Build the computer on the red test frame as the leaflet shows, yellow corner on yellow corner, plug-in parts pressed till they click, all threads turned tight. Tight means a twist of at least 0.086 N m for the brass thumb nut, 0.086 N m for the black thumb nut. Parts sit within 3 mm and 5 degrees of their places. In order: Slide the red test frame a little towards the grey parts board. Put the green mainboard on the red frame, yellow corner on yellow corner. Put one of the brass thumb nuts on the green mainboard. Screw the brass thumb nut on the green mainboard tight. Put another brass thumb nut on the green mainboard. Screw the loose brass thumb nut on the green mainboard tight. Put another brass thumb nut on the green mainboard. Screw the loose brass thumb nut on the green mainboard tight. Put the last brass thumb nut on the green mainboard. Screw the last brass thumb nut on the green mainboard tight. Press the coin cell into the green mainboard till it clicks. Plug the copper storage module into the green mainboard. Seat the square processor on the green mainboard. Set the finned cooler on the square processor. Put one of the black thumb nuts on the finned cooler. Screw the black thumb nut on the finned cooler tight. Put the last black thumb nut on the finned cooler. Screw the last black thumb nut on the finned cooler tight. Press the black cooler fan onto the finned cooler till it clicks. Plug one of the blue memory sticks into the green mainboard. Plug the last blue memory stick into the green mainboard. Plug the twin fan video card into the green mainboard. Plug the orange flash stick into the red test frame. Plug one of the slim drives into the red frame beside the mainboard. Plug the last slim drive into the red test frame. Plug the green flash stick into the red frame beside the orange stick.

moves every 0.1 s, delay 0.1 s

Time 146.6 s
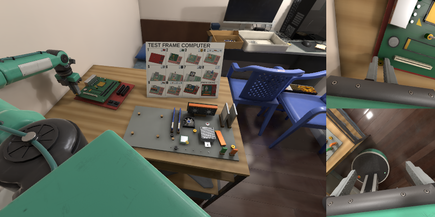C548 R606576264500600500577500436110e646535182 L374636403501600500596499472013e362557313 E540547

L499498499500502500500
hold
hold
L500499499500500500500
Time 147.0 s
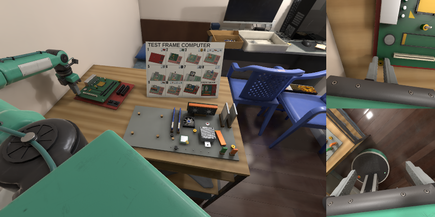C548 R606576264500600500577500436110e646535182 L374636403501600500592499462013e362558313 E540547

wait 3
L500498499501498500510
L500498498501492501505
L500498498500475501500
L500498499500458500500
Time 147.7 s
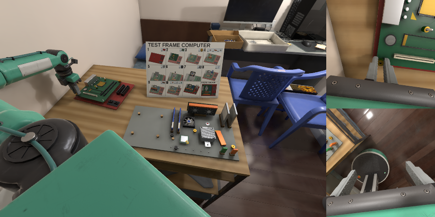C548 R606576264500600500577500436110e646535182 L374636403500600501595500470013e362558313 E540547

L500498499500449500500
L500499499501447500500e500500501
L499499498501446500500
L499499498500446500500
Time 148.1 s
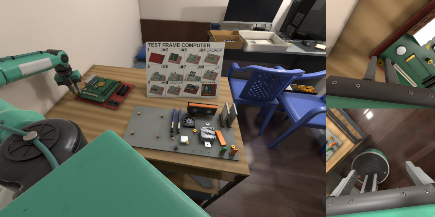C548 R606576264500600500577500436110e646535182 L373636403500600501591500541018e362557313 E540547

L500498499500447499500e500501501
L500499499501447500500
L500499498501447500500
L500498498500447500500
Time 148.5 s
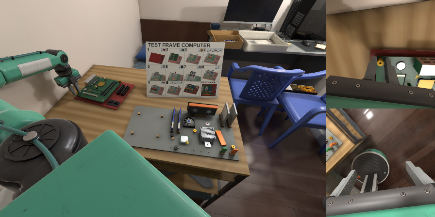C548 R606576264500600500577500436110e646535182 L373636403500600501536499593018e362557313 E540547

L500498499500447500500e500502501
L500499499500450500500
L500499499501468500500
hold
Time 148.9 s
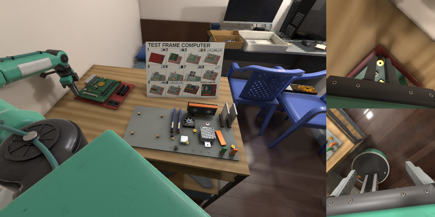C548 R606576264500600500577500436110e646535182 L373636403500600500466500594018e362557313 E540547

L500498498500498500500
hold
hold
L501499499500502500492
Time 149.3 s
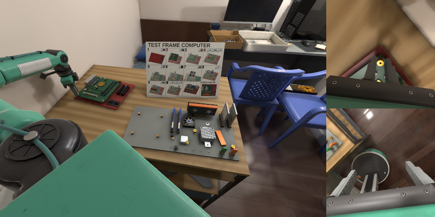C548 R606576264500600500577500436110e646535182 L373636403500600500461500592018e362556313 E540547

L501499499500507500500
L501499499500525500500
L500499499500543500500
L501499499500552500496e500501500
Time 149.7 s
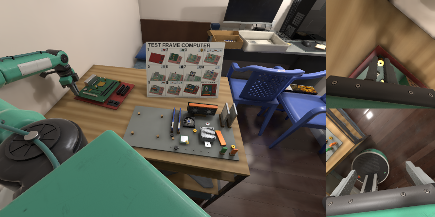C548 R606576264500600500577500436110e646535182 L373636403500600500484500599014e363556313 E540547

L500499499500553500500
L501499499500553500500
L501499499500553500500e500502501
L501499499500553500500
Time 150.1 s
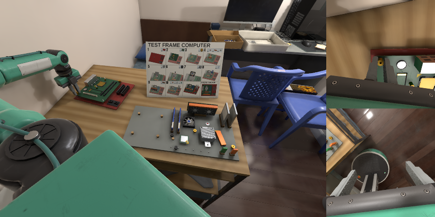C548 R606576264500600500577500436110e646535182 L373636403500600501557499582013e362556313 E540547

L501499499500554500500
L501499499500553500500e500501501
L501499499499554500500
L501499499499554500500
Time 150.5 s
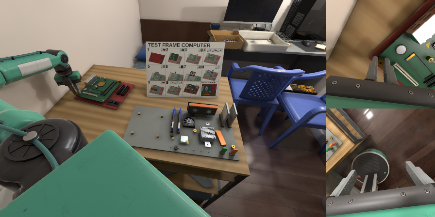C547 R606576264500600500577500436110e646535182 L374636403500600501600500509013e362557313 E540547

L501499498500550500500e499502500
L501499499500532500500
L500499499500512500500
hold
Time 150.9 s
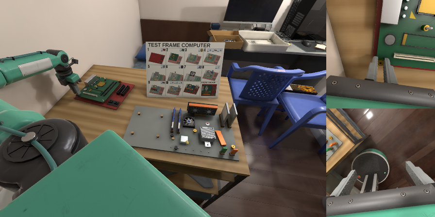C547 R606576264500600500577500436110e646535182 L374636403500600500593500462013e362557313 E540547

hold
L500499499500498500510
L500499499500493500505
L500498498500476500500
L500498498501458500500
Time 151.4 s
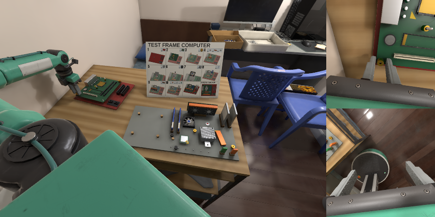C548 R606576264500600500577500436110e646535182 L374636403500600500594500466018e363557313 E540547

L500498499501448500500e499501500
L500498499500447500500
L500499499500447500500
L500499499500447500500
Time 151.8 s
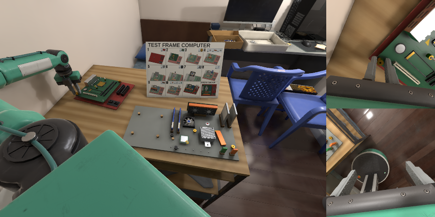C547 R606576264500600500577500436110e646535182 L374636403500600500595500532018e362557313 E540547

L500498499501446500500e500500501
L499498498501447500500
L499499498501447500500
L500499498500446500500e500501500
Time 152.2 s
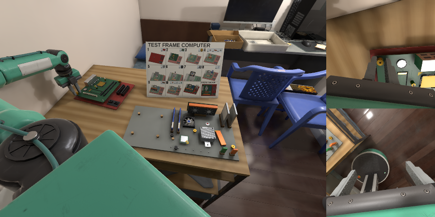C548 R606576264500600500577500436110e646535182 L373636403500600500545500589018e362557313 E540547

L500499499500446499500
L500499499501450500500
L500498498500469500500
L501498498500488500500
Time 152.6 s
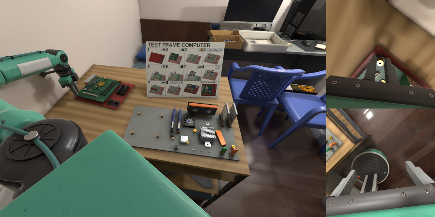C548 R606576264500600500577500436110e646535182 L373636403500600500465500594018e362556313 E540547

hold
L500499499
L500499499500501500491
L500499499500502500500
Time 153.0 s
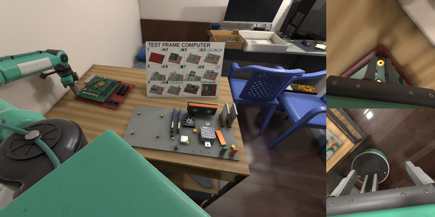C548 R606576264500600500577500436110e646535182 L373636403500600500461500592018e362556313 E540547

L500498499501507500500
L500498499501524500500
L500498499500542500500e500503502
L500499499500552500500
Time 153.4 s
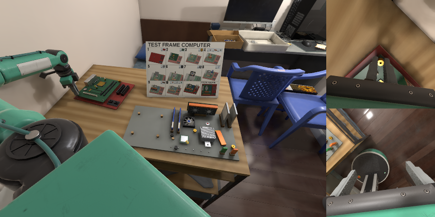C548 R606576264500600500577500436110e646535182 L373636403500600501476499597013e362556313 E540547

L500499499500553500500
L500499499500553500500
L501499499500553500500e500503502
L501499499500554500500
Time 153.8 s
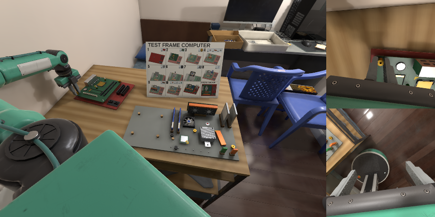C548 R606576264500600500577500436110e646535182 L373636403501600501557499582013e362557313 E540547

L501499499500554500500
L501499499500553500500
L501499499500553501500e499503501
L501499499500553501500
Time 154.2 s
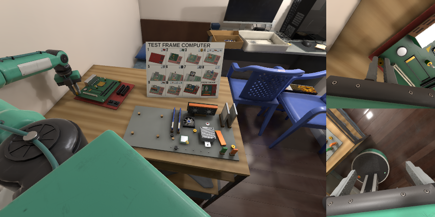C548 R606576264500600500577500436110e646535182 L374636403501600501596499528013e362557313 E540547

L501499498500550500500
L500499498500532500500
L500499498500513500500
L500498499500497500500
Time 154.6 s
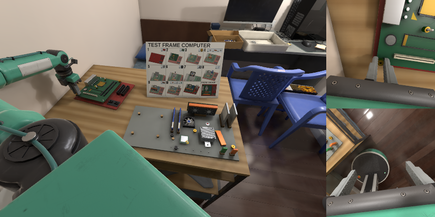C548 R606576264500600500577500436110e646535182 L374636403500600501593500464013e362557313 E540547

hold
hold
hold
hold
L500498499500500500510
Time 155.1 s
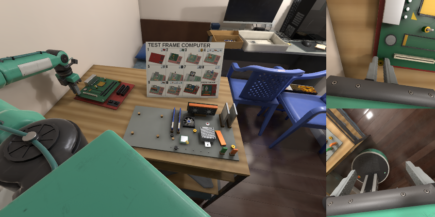C548 R606576264500600500577500436110e646535182 L374636403500600500594500466013e362557313 E540547

L500498499500500500505
hold
hold
L500499498501495500500
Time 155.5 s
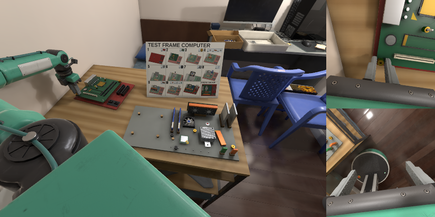C548 R606576264500600500577500436110e646535182 L374636403500600500594500466018e362557313 E540547

L500499498501475500500
L500499499500455500500
L500499499500447500500e500502502
L500499499500452500500
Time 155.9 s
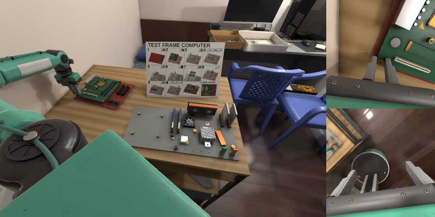C547 R606576264500600500577500436110e646535182 L374636403500600501600500499018e362556313 E540547

L500498499500471500500
hold
hold
L500499498501500500482
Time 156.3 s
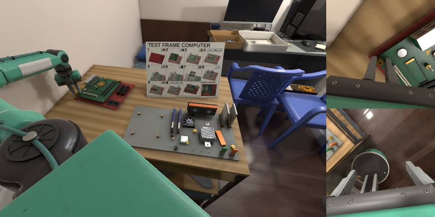C548 R606576264500600500577500436110e646535182 L374636403500600500590500543018e362557313 E540547

L500499498501501500500
L500499499500503499500
L500499499500507500500
L500499499500512500500
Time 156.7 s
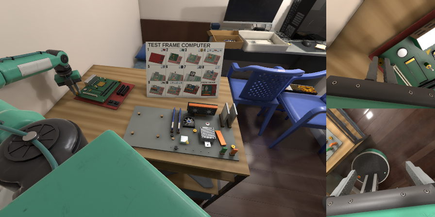C548 R606576264500600500577500436110e646535182 L373636403501600501591499541013e362557313 E540547

L500499499500514500500
L500499499500514500500
L500499499500514500500
L500499499500515500500
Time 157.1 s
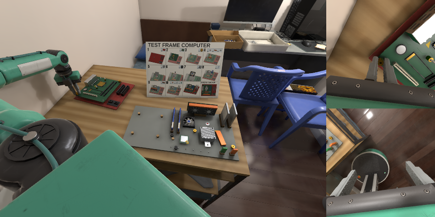C548 R606576264500600500577500436110e646535182 L373636403500600501597499525013e362557313 E540547

L500499499500515500500
L500499499500513500500
L500499499500509500500
hold
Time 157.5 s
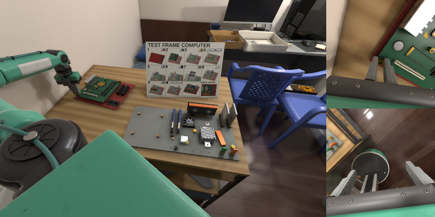C547 R606576264500600500577500436110e646535182 L373636403501600500600499505013e362557313 E540547

hold
L500499499501500500510
L500498499501500500508
hold
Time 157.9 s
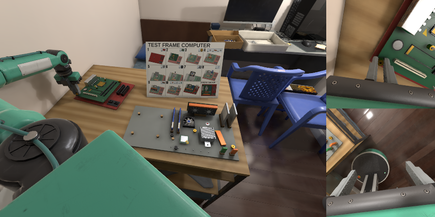C547 R606576264500600500577500436110e646535182 L373636403501600501600499503014e362557313 E540547

hold
hold
hold
L500491498
L503484497
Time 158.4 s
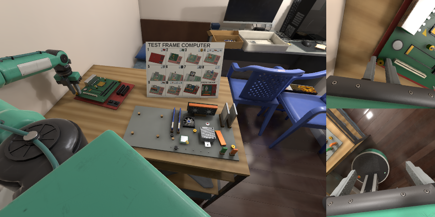C548 R606576264500600500577500436110e646535182 L374636403501600501600499503021e362557313 E540547

L513484493
L526488489e497501494
L541491483e497502493
L553491478e498500495
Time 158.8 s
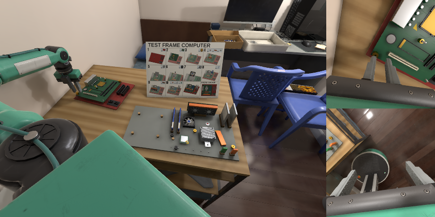C548 R606576264500600500577500436110e646535182 L381630400500600501600500503021e361556309 E540547

L560492475e500500500
L563493474499500500500
L563495474
L564496474
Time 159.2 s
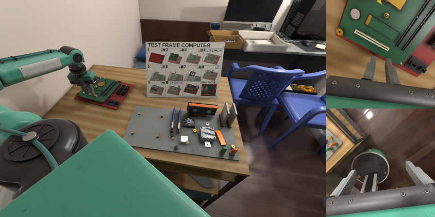C547 R606576264500600500577500436110e646535182 L402628392500600501600500503021e361556309 E540547

L563496473e508504518
L564496473
L563496474
L564497474
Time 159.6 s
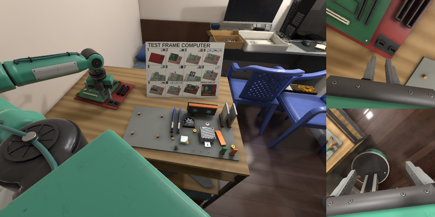C547 R606576264500600500577500436110e646535182 L428626381500600501600500503021e363557315 E540547

L564497474
L563497474
L562497474
L563497474
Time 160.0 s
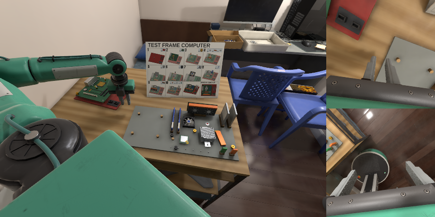C548 R606576264500600500577500436110e646535182 L455626371500600501600500503021e372557330 E540547

L563498473
L562499474e549505545
L562498474
L563498474
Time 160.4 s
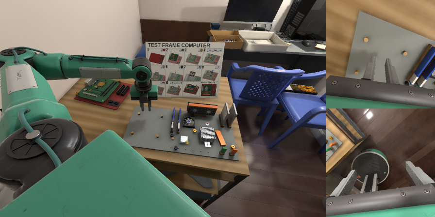C548 R606576264500600500577500436110e646535182 L484625359500600500600500503021e395560352 E540547

L562499474
L562499474e567502532
L562499474e572503526
L562499474e574504520
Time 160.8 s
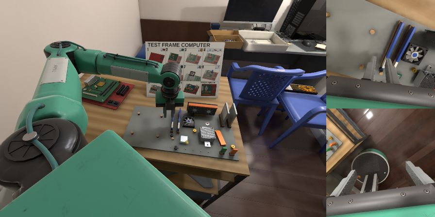C548 R606575264500600500577500436110e646534182 L510624348500600500600500503021e423561366 E540547

L562500474e574504514
L562501475e571506509
L562500475e572506503
L562501474e570505498
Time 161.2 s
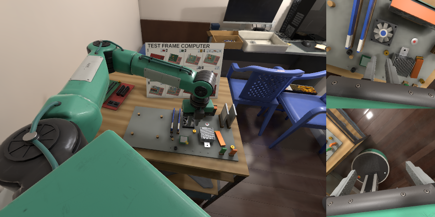C548 R606577264500600500577500436110e646535181 L533626339499600500600501503021e446564370 E540547

L562501474e568504493
L559502475e566503488
L552503479
L542505483
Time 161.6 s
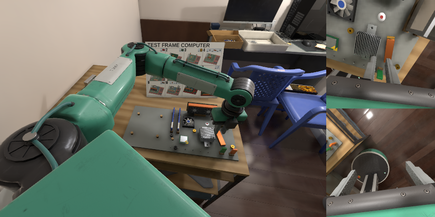C548 R606576264500600500577500436110e645535181 L562626327499600500600501503021e481565366 E540547

L526508490
L512510496
L502508499
L499503500
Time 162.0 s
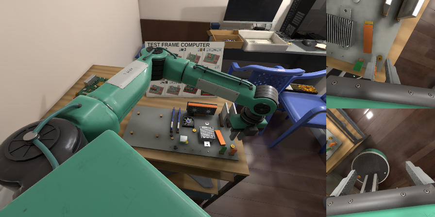C547 R606576264500600500577500436110e645535182 L572629324499600500600501503021e488567363 E540547

hold
hold
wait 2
L497499501
L497499502
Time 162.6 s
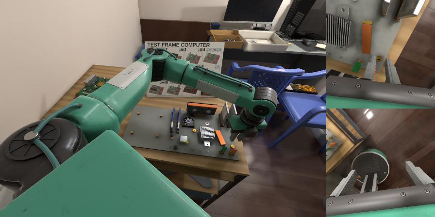C548 R606576264500600500577500436110e645535181 L572630324500600500600500503021e488567363 E540547

hold
hold
hold
L498507495499499500500
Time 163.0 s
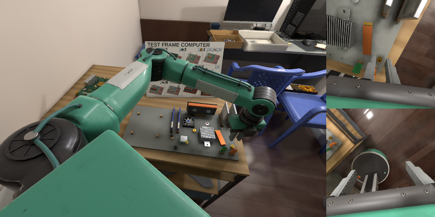C548 R606576264500600500577500436110e645535181 L572630324500600500600500503021e487567363 E540547

L498514491
L498518493
L499516497
L499513500
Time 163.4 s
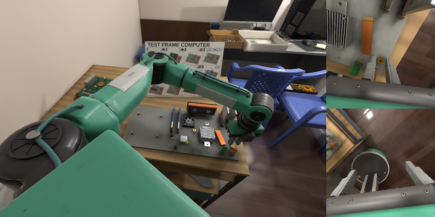C548 R606576264500600500577500436110e645535181 L571636322500600499600500504021e488570363 E540547

L499508500
L499505500
L499503500
hold
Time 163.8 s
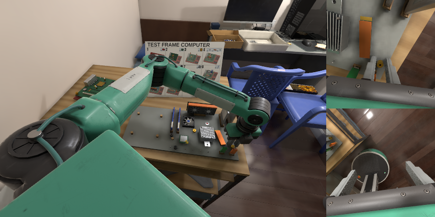C548 R606576264500600500577500436110e645535181 L572639322500600499600500504021e488573362 E540547

hold
hold
L498499499500500500479
Le501496500
hold
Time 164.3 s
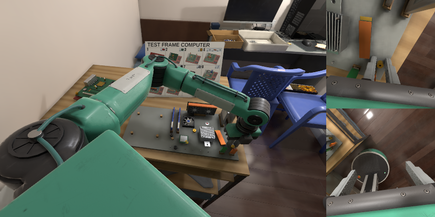C548 R606576264500600500577500436110e645535181 L572639322500600499600500504014e488573362 E540547

L499499500
hold
hold
L499489500
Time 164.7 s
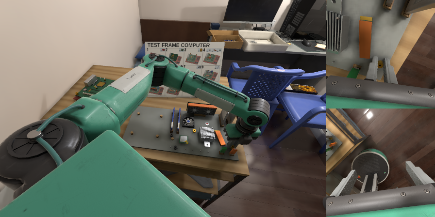C548 R606576264500600500577500436110e645535181 L571640322500600499600500504014e488572362 E540547

L498479500
L494474504
L486475509
L472479519
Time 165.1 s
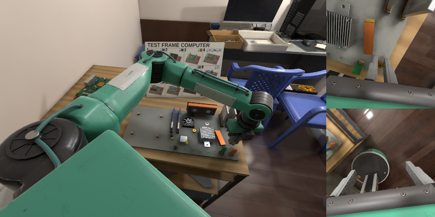C547 R606576264500600500577500436110e645535182 L570632323500600499600500504014e487569363 E540547

L459483528
L450486534500499500500e444491514
L446489536e439491511
L445493536e437492507
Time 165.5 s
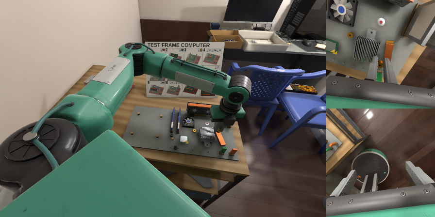C548 R606576264500600500577500436110e645535181 L553625335500600499600500504014e469565368 E540547

L445494537e438495502
L445495537e437495498
L444496538500499500500e438496493
L445496537e440496490
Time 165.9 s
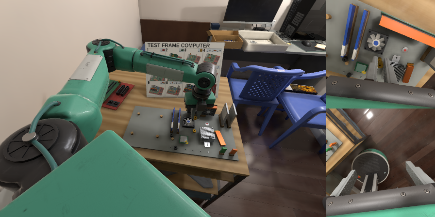C548 R606577264500600500577500436110e645535181 L528624352501600499600499505014e435563369 E540547

L445497537e442497486
L445498537501499501500e447498484
L445496537e451495481
L445499536e453499479
